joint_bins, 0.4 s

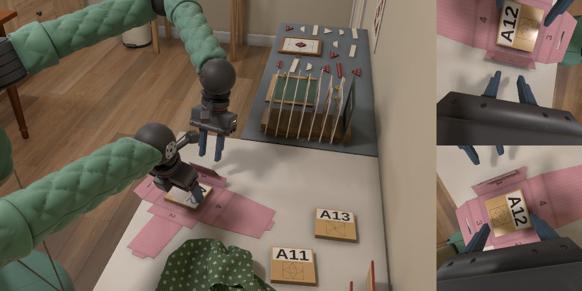R joints 102 26 -101 108 -82 56 2, 705 125 39, 6 41 -91, 98 -19 -2, 87. L joints 110 56 -109 111 108 -76 -45, 722 259 61, -2 -20 -98, -99 11 0, 35. Torso joints 460. Camera 1096 -619 765, -30 76 -58, 93 37 0

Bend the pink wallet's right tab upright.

139 135 120 139 123 138 187 158 126 132 134 127 137 132 123 171 128
